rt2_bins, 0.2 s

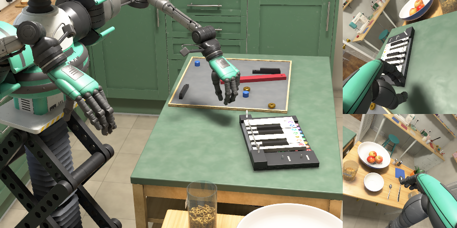R 403 -332 339, 1 0 -100, 100 1 1, 96, tips 15 -12 123, 21 106 124, 4 106 125, -13 107 122, -28 104 102. L 439 355 89, 4 0 -100, -90 43 -3, 19, tips 14 -30 124, 23 -64 126, 7 -63 125, -10 -40 66, -21 -39 60. Base. Camera 1086 -1215 915, -42 78 -46, 89 45 -4

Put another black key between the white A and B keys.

0 128 128 128 128 128 128 0 128 128 128 128 128 128 128 128 128 128 128 128 128 128 128 93 152 128 128 128 154 205 128 128 128 128 128 128 128 128 128 128 128 128 128 128 128 128 128 128
